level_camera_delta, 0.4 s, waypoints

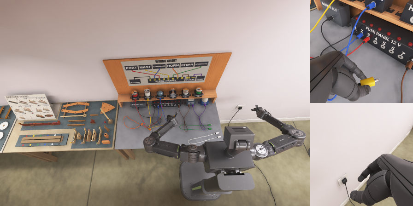R 855 1441 726, -33 81 48, 91 14 39, 12, tips 13 22 105, 13 57 106, 5 36 62, -9 33 56, -18 33 50. L 87 1429 661, 51 78 36, 83 -32 -47, 3, tips 12 -28 104, 14 -49 105, 6 -38 53, -9 -36 47, -18 -35 43. Base. Camera 1538, -6 87 50, 100 6 0

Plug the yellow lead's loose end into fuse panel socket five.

R500500500500500500501t500500500i500500500m500500500r500500500l500500500 L461552589494441488497t503488496i502512495m500500501r500500500l501500501 B500500500
